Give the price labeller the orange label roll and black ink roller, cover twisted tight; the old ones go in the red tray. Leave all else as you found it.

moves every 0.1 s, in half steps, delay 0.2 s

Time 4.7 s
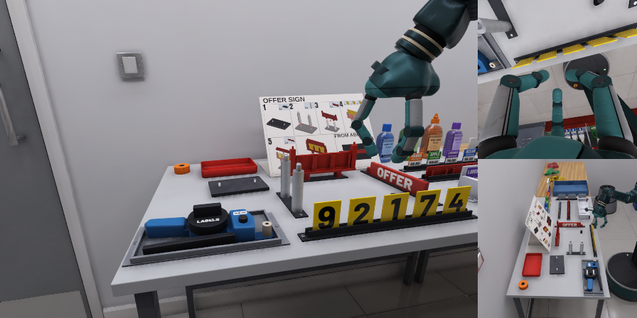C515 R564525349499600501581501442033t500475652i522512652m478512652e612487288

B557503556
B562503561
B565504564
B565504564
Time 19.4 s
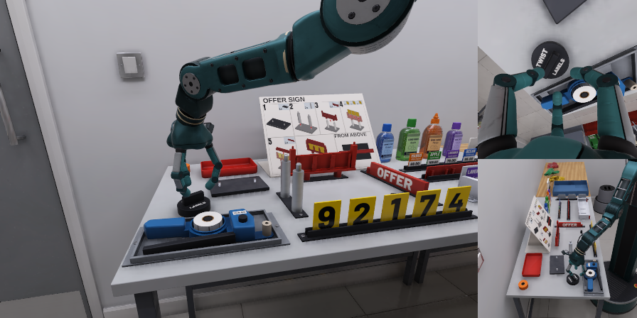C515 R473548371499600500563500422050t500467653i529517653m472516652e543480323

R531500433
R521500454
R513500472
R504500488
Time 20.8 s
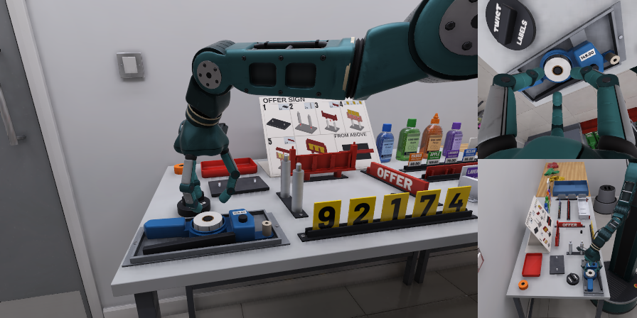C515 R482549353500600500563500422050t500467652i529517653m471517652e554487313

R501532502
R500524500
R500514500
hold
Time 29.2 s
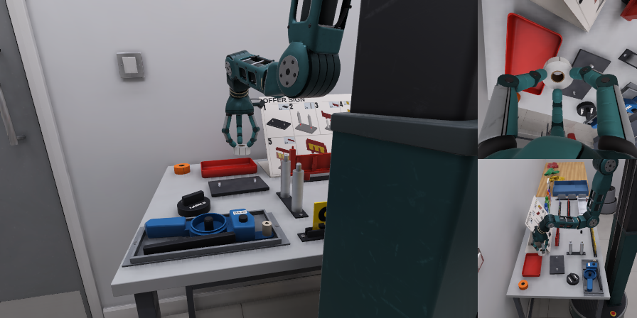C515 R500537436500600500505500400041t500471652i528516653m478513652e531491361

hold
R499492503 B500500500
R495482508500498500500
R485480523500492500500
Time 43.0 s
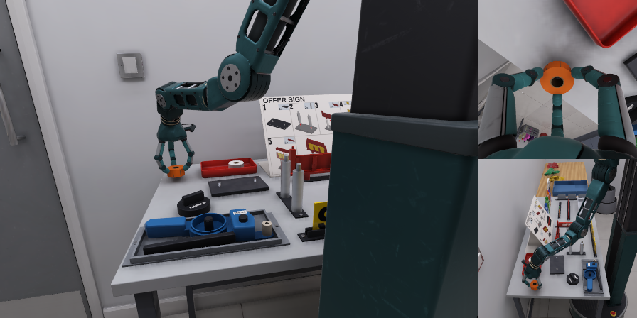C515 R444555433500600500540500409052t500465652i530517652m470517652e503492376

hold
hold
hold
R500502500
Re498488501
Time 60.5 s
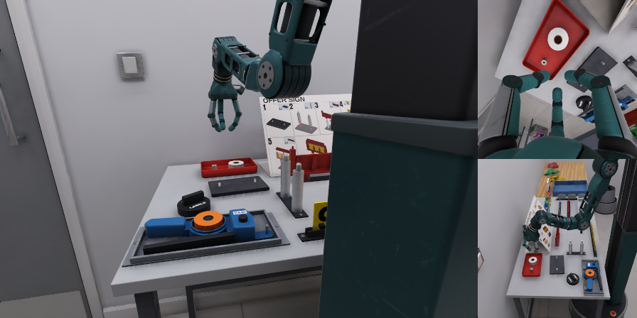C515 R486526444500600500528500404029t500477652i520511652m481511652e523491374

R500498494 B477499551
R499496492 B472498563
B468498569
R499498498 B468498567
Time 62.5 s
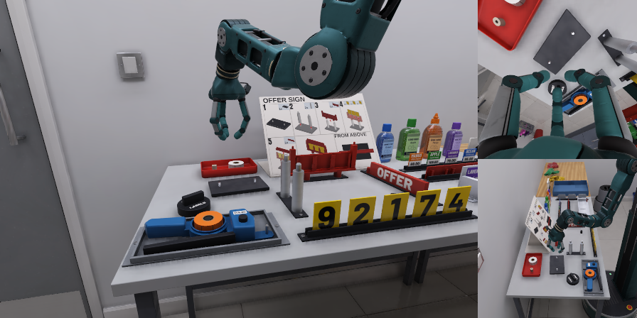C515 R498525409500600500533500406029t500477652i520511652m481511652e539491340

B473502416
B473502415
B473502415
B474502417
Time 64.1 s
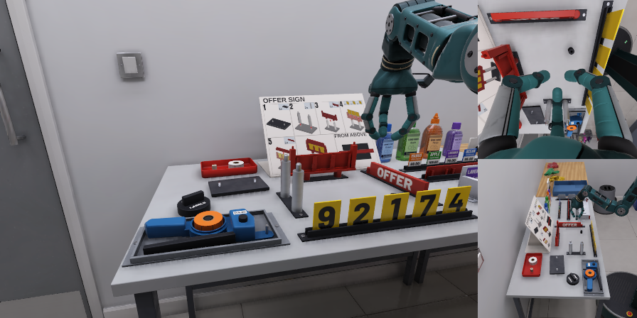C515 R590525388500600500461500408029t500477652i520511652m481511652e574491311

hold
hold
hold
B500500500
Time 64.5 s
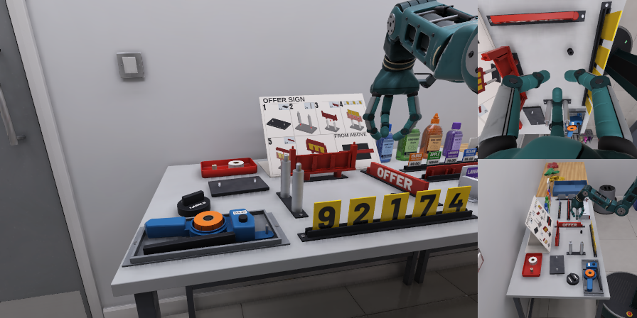C515 R590525389500600500461500408029t500477652i520511652m481511652e574491311

R504500492500502500500
R507504485500506500500
R513514472500512500500
R519528463500514500500
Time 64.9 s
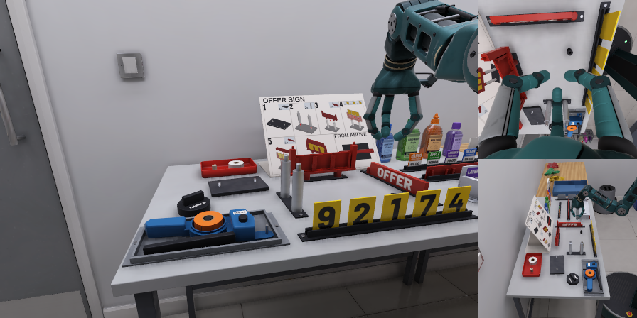C515 R591526387500600500458500409029t500477652i520511652m481511652e574491310

R518556462500514500500
R514576469500512500500
R510580479500508500500
R505570490
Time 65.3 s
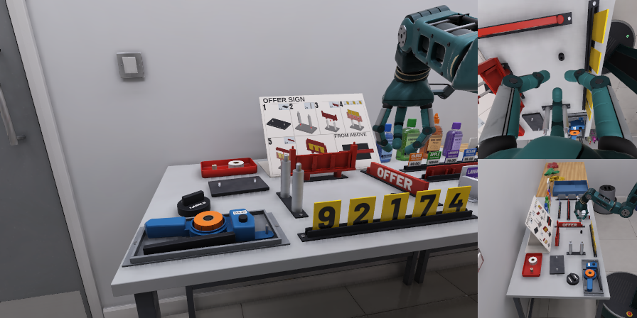C515 R594536380499600500450500413029t500477652i520511652m481511652e573494302

R501552497
R500532500
R500514500
hold
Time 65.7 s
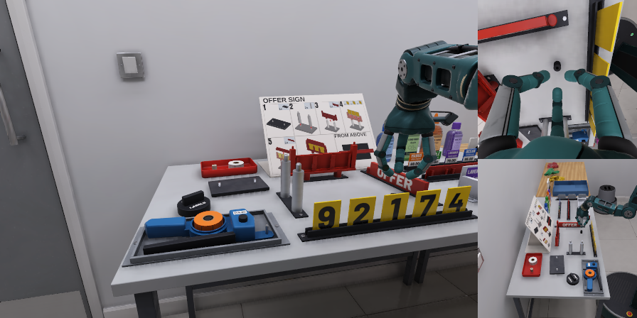C515 R595548379499600500449500414029t500477652i520511652m481511652e573494299

hold
R500500500
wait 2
R500508500
R500518500
R500532500
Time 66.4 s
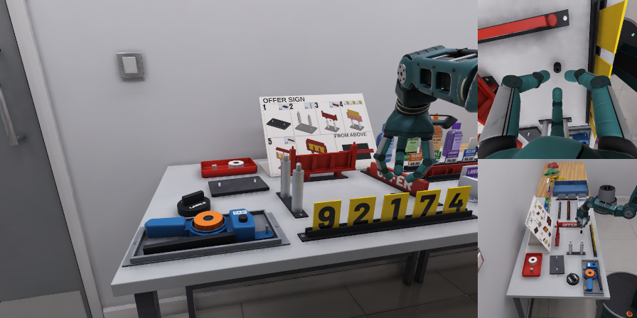C515 R595549379500600501449500414029t500477652i520511652m481511652e573494299

R500544500
R498546501
R498542501
R501532502
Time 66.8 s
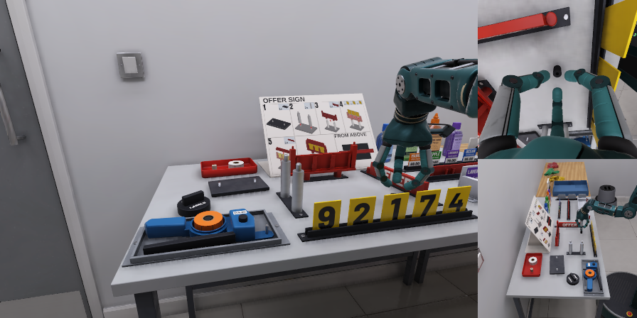C515 R595556379500600500449500414029t500477652i520511652m481511652e573494299

R500522500
R500510500
hold
hold
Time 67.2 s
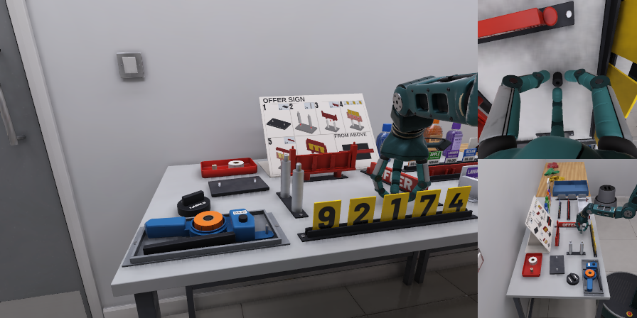C515 R595562379500600500449500414029t500477652i520511652m481511652e573494300

R500500500t500503500i498499500m501499500
Rt500505500i496498500m506496500
Rt500505500m508496500
Rt500505500i496498500m504498500
Rt500505500i496498500m503498500
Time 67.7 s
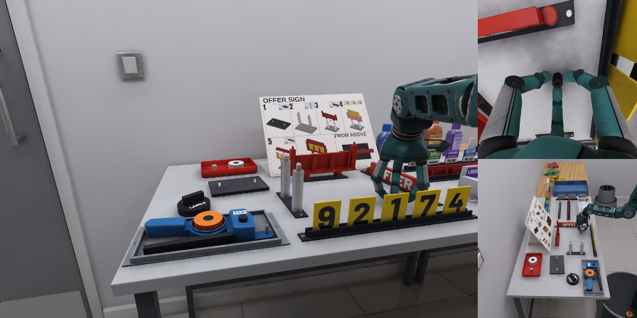C515 R595562379500600501449500414019t500482652i517510652m486508652e573494300

Rt500504500i496498500
Rt500502499i497498499m503498499
Rt500505497i493496496m507496496
Rt500508495i489494493m512493493
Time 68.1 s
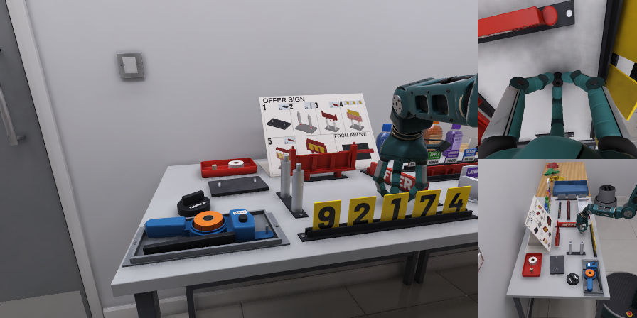C515 R595562379500600501449500414015t500485653i515508653m487508653e573494300

R500494500
R500488500t500508496
R500476500
R500468500
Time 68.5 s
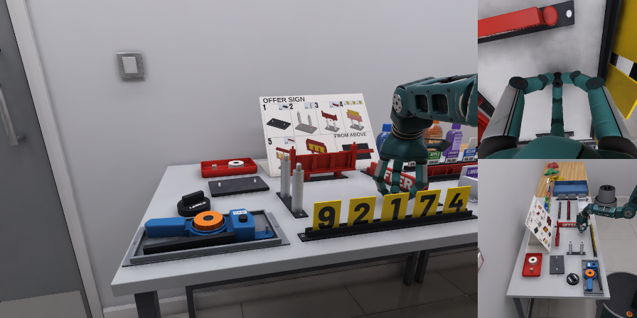C515 R595561379500600501449500414013t500485651i513508651m488507652e573494299

R500470500
R500478500
R500488500
hold
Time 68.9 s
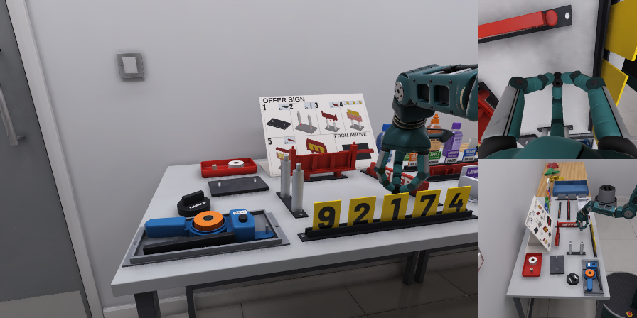C515 R595555379500600501449500414013t500485651i513508651m488507652e573494299

hold
R499488498
R497472497500498500500
R481452488500494500500
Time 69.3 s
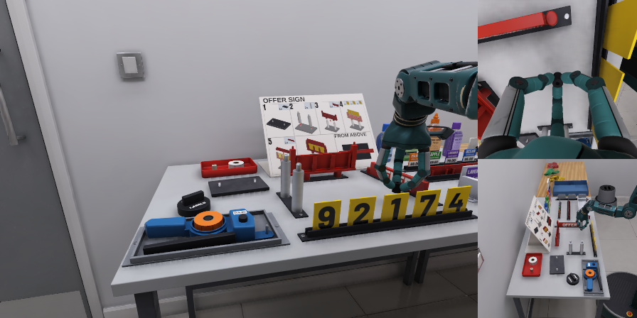C515 R595554379500600501449500414013t500485651i513508651m488507652e573494299

R463440475500486500500
R438442459500476500500
R416454445500466500500
R402470436498460501500
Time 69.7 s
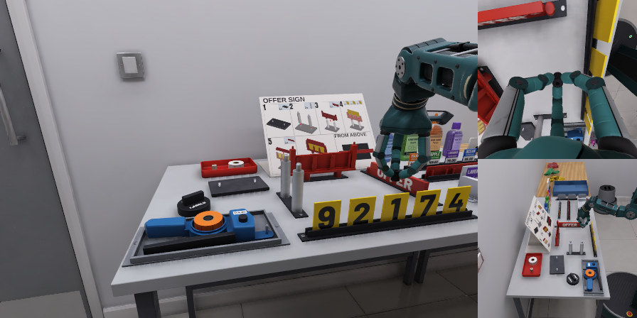C515 R587543374500600501458501409013t500485651i513508651m488507652e571495293

R397484433498458501500
R394494437498458501500
R390498442498458501500
R385500453498458501500
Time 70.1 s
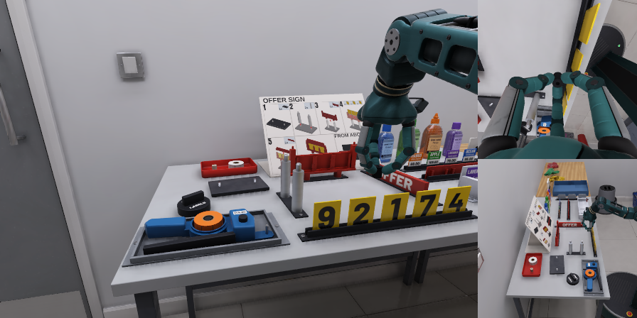C515 R566538361500600501486501401013t500485651i513508651m488507652e570496279

R380502463501458502500
R377502473501458502500
R375502480499458503500
R377506483499460503500
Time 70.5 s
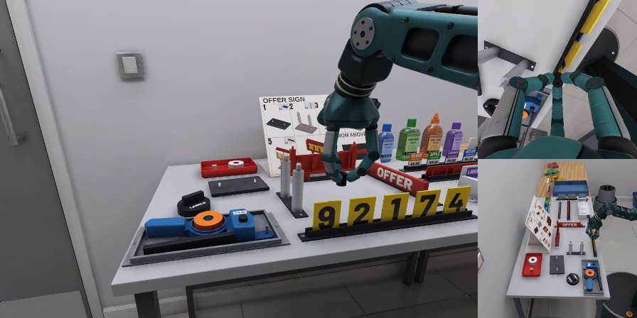C515 R539538351501600501520501402013t500485651i513508651m488507652e572496276

R382514486499462503500
R398526488499466503500
R420534491499474503500
R451536494501484502500
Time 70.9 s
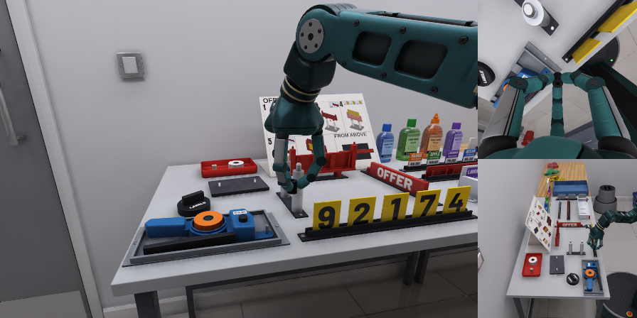C515 R516542348500600500545500410013t500485651i513508651m488507652e568496284

R478530497
R494518500
hold
hold
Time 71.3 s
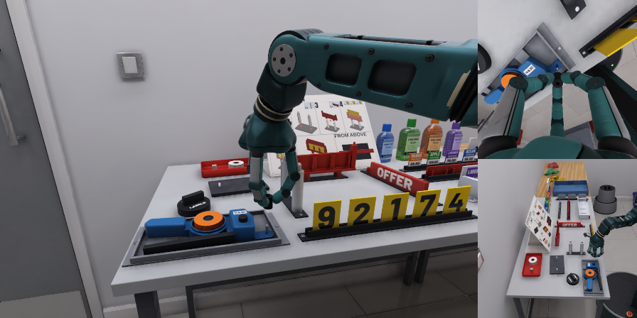C515 R512547348500600501549501413013t500485651i513508651m488507652e566496285

hold
hold
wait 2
R502510499
R500522500
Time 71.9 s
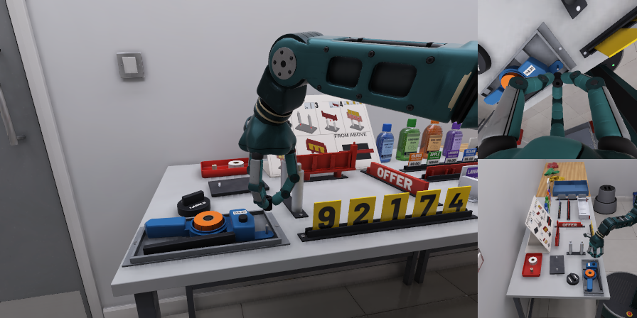C515 R512547348499600501549501413013t500485651i513508651m488507652e566496285

R500532500
R500536500
R500532500
R500526500
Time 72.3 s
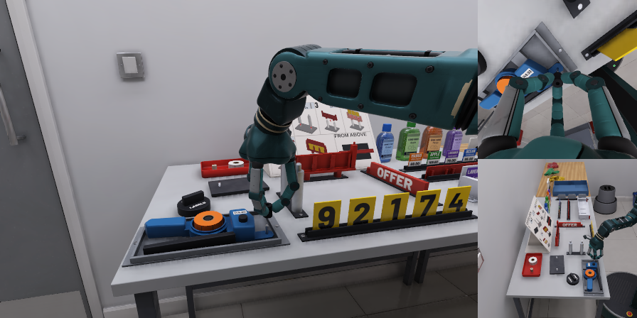C515 R512553348500600501549501413013t500485651i513508651m488507652e567496285

R500522500i491494495m511493494
R500522500
R501528497
R499528498i490493495m509493495
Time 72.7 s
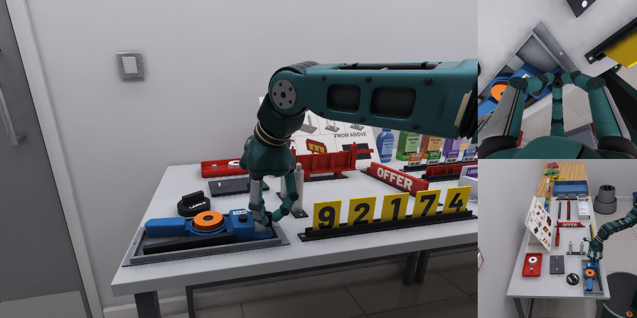C515 R512558348499600501548501413012t500485651i514508651m489507651e566496285

R498514501t500506497i492494496m508494495
R500504500t500504498i494495497m507495496
Ri494495497m507495496
Ri494495497m507495496
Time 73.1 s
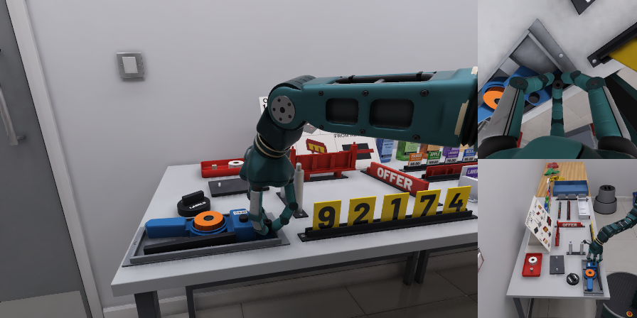C515 R511561348500600501549501413013t500485651i514508652m488507651e566496285

R501500502t500504499i495496498m505496498
Rt500501499i498499499m502499499
Rt500499500i501500500m499500500
Ri501501500
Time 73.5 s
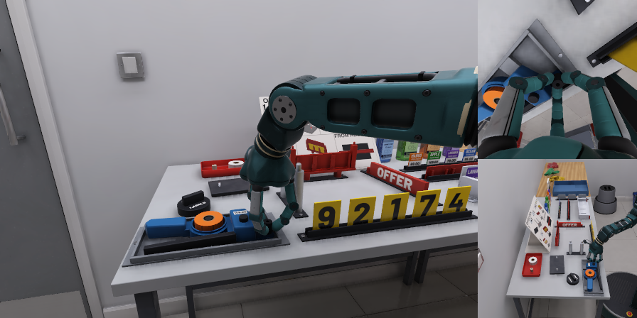C515 R512561348500600501549501413014t500485652i514508652m488507652e566496285

Rt500498500i502501500m499501500
Rt500497500i502501500m498501500
Rt500495500i504503500m494503500
Rt500495500m494503500
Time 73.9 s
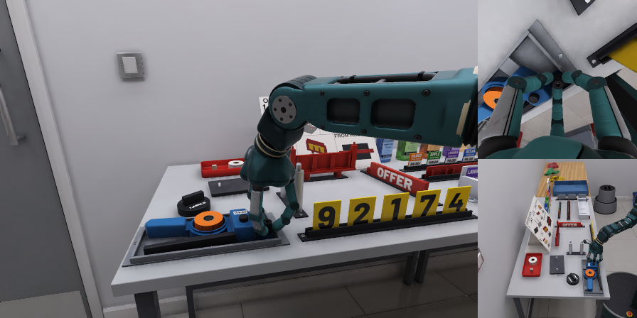C515 R512561348500600501549501413019t500482652i516509652m486508652e566496285

hold
Ri502501500
R500498500t500499500
R500488500m499501500
R500474500t500497501i502501501m497502501
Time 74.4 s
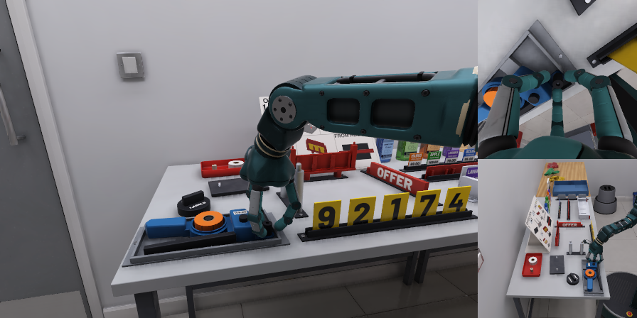C515 R512560348500600501549501413029t500477652i520512652m480511652e566496285

R500452500
R498430501i502501500m498501500
R493408505499504498500
R483396513497510499500
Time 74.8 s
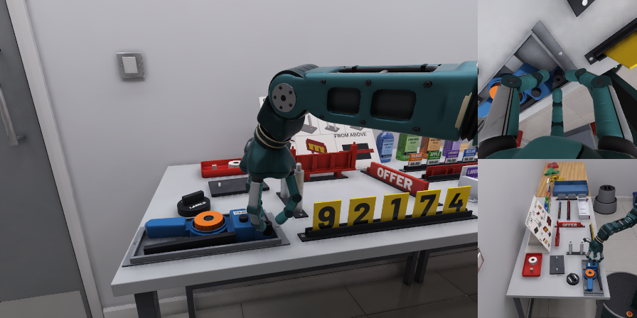C515 R511551348499600501549501413034t500475653i522513653m478513653e567496285

R468400524498520501500
R451418535500528500500
R432446548499540498500
R418468560499548498500
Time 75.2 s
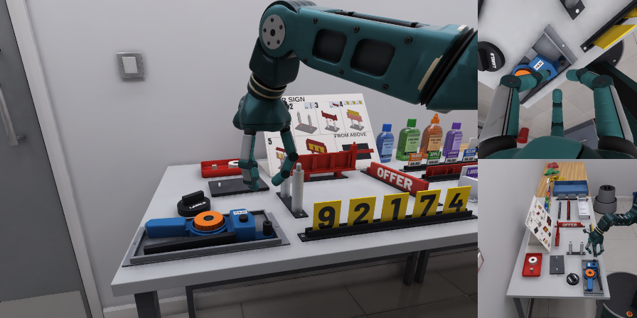C515 R507533351499600501539501408035t500474653i522513652m477513652e558495293

R410486567500554500500
R408494570500556500500
R413498566500554500500
R419500559501548502500
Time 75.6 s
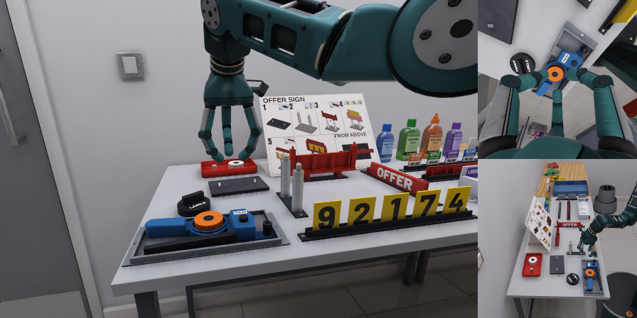C515 R490527364500600500505500400035t500474653i522513652m477513652e537485308

R434502547501540502500
R450500538503532501500
R467500525502522499500
R480500514500512500500
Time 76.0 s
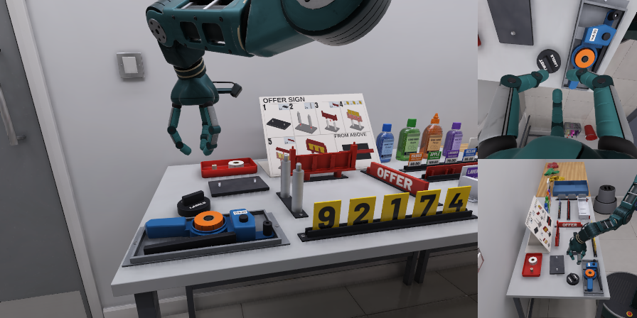C515 R474527376500600500473500404035t500474653i522513652m477513652e520470319

R491500505
R498500501500502500500
hold
hold
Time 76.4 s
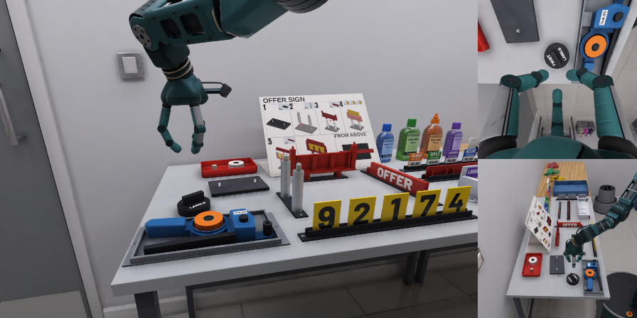C515 R470527378500600500465500406035t500474653i522513652m477513652e516464322

hold
R502510499e502512499
R503526501e502528499
R501542502e502542499
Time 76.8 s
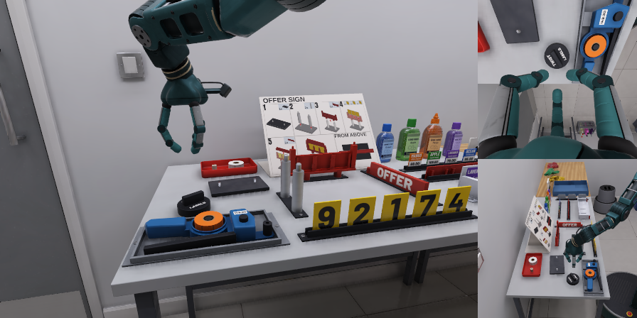C515 R470527378500600500464500407035t500474653i522513652m477513652e516465322

R500552500e500546500
R500556500e500546500
R500554500e500546500
R500546500e500546500
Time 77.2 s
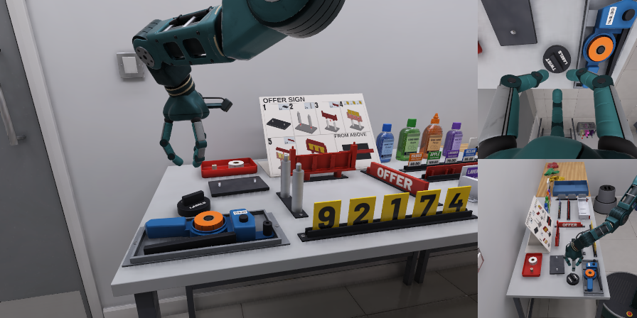C515 R470538378500600500464500407035t500474653i522513652m477513652e516474322

R500538500e502546499
R500528500e502546499
Re502526499
hold
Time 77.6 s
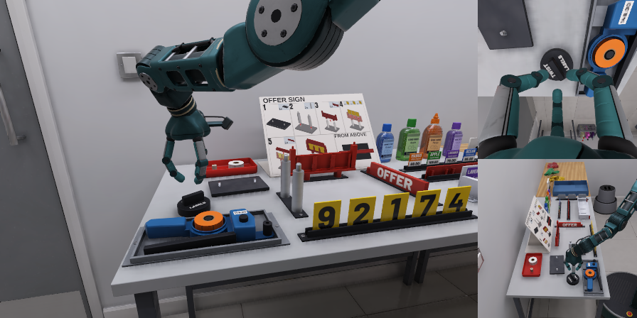C515 R470546378500600500465500406035t500474653i522513652m477513652e516484322

hold
hold
hold
R498508501
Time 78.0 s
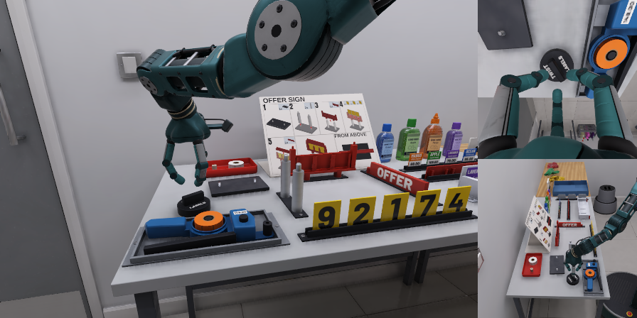C515 R470547378500600500465500407035t500474653i522513652m477513652e516485322

R495518504500498500500
R493528505
R494536507501498502500
R495538504501498502500
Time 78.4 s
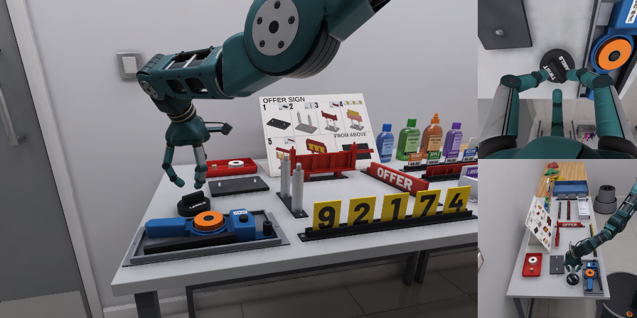C515 R469550379500600500465500406035t500474653i522513652m477513652e515483323

R499538503
R498530501
R500522500
R500510500
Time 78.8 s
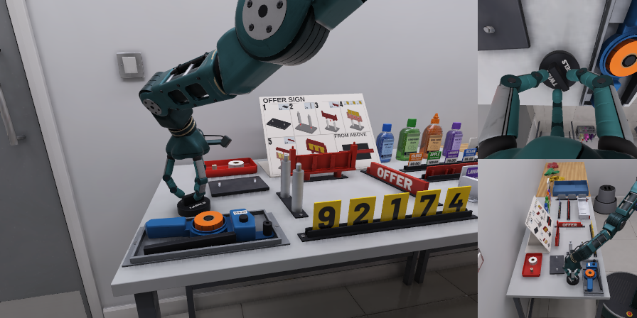C515 R469558380499600500466500406035t500474653i522513652m477513652e513478325

R500504500
hold
hold
Rt500503500i498499500m502499500
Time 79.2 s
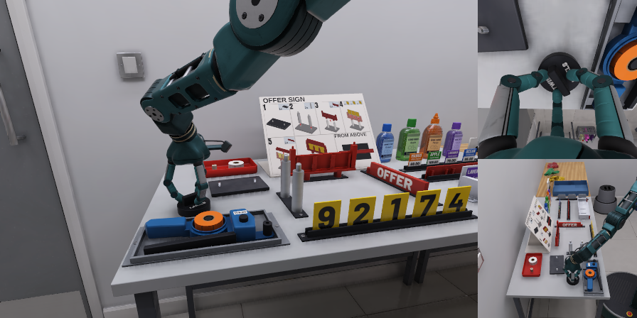C515 R469559380499600500466500406035t500474653i522513652m477513652e512476326

Rt500505500i496498500m504498500
Rt500506500
Rt500505500i496498500m504498500
Rt500504500i496498500m504498500
Ri496498500m504498500
